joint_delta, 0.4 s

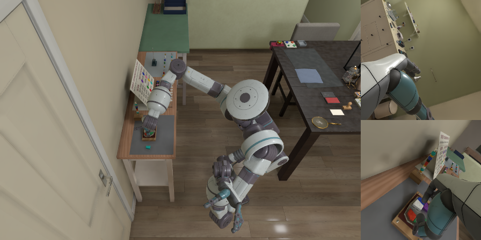R joints -27 143 59 103 88 -106 149, 742 -262 74, 1 -4 -100, -2 -100 4, 19, tips 24 31 133, 25 85 135, 9 54 92. L joints 76 24 9 142 -53 -99 103, 523 553 419, 77 62 17, 61 -79 11, 119, tips 21 13 152, 30 -130 154, 6 -130 154. Torso joints 290. Base. Camera 768 845 1434, -16 -63 -76, -97 25 -1

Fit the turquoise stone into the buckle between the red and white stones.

R524491498582399583358501t500499500i500500500m500500500 B500500500
